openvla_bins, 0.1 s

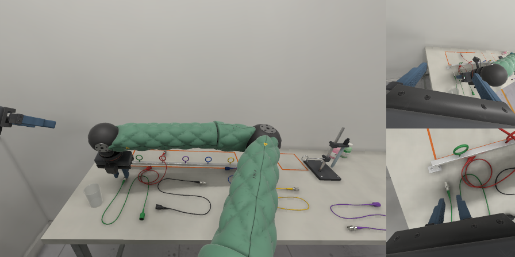R -273 175 659, -5 71 70, 100 4 3, 28. L -457 -14 514, 45 18 88, 89 2 -46, 110. Camera 554, 5 -87 -49

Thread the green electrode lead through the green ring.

127 131 130 128 128 128 65 128 128 128 128 128 128 255
